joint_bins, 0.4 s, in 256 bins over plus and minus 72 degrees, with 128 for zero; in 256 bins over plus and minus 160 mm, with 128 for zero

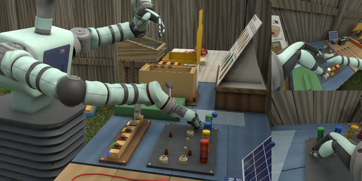R joints 84 37 -75 76 49 -52 133, 703 -17 874, 28 61 -75, 91 -41 0, 3, tips 13 27 104, 13 49 106, 5 36 62. L joints 86 71 -31 116 116 -80 114, 481 88 1185, -9 -78 -62, -99 2 13, 81, tips 13 10 103, 18 -89 104, 3 -89 105. Torso joints 185. Base. Camera 926 -1178 1351, -35 89 -29, 93 36 0

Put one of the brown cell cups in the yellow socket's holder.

128 138 129 146 130 121 133 0 129 130 127 129 126 127 128 128 127 128 128 128 128 128 128 128 255 128 128 128 128 128 128 128 128 128 129 128 128 128
